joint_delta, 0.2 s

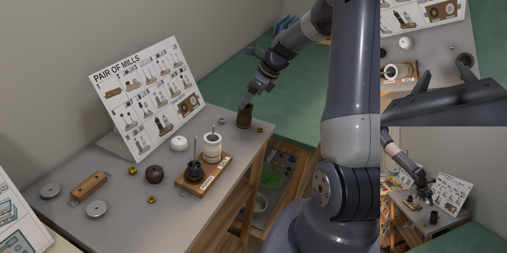R joints 53 33 91 32 48 99, 417 -332 143, 43 8 -90, 14 -99 -1, 69. Torso joints 532. Base. Camera 95 489 648, 45 -68 -58, -83 -55 1

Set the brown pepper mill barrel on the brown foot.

R512552427483496561500 B500500500
